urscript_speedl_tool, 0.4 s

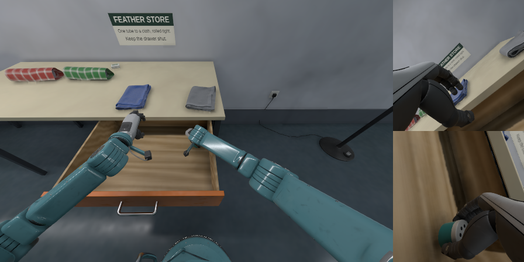R -6 595 440, 26 95 16, -53 1 85, 44, tips 15 13 124, 22 71 126, 4 74 126. L -225 396 370, -4 80 60, 5 60 -80, 46, tips 15 -16 124, 21 -78 125, 4 -78 125. Base. Head 0 49. Camera 1268, 0 75 66, 100 0 0

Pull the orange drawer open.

speedl(in_tool([0.002, 0.001, 0.012, 0.00, 0.00, 0.00]), a=5) # right
rq_move(178) # right
set_thumb([0.000, 0.000, 0.000]) # right
set_index([0.000, 0.000, 0.000]) # right
set_middle([0.000, 0.000, 0.000]) # right
speedl(in_tool([0.002, -0.009, 0.000, -0.05, 0.00, 0.00]), a=5) # left
rq_move(132) # left
set_thumb([0.000, 0.000, 0.000]) # left
set_index([0.000, 0.000, 0.000]) # left
set_middle([0.000, 0.000, 0.000]) # left
set_base([0.000, 0.000, 0.000])
set_head([0.00, 0.00])
